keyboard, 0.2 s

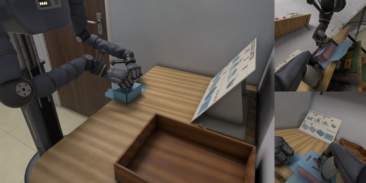R -38 420 758, 44 87 21, 86 -35 -37, 0, tips 21 44 80, 18 46 124, 7 44 74, -10 40 66, -22 39 60. L -19 467 868, 23 78 -58, -8 61 79, 0, tips 21 -44 80, 17 -49 125, 6 -43 74, -10 -40 66, -22 -39 60. Base. Camera 478, 0 51 86, 100 0 0

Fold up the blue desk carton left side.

R> d1 q4 L> a6 r1 w2 e1 l4
